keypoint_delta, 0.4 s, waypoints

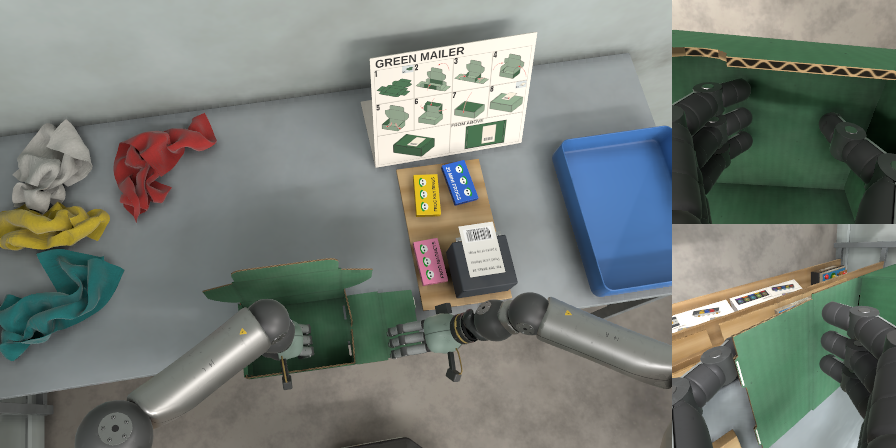R 158 1284 160, -61 79 -8, -78 -62 -10, 56, tips 0 -38 145, 23 36 147, 0 36 147, -23 36 147. L -105 1282 153, 0 100 0, -99 0 -14, 51, tips 0 36 145, 23 -33 146, 0 -32 146, -23 -32 146. Base. Camera 1302, 0 95 32, 100 0 0

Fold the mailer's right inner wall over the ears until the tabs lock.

R497476500492499501490488500t500500500i500500500m500500501r500500500 L500511498494501499503501500t500499500i500497501m500495501r500496501 B500500500
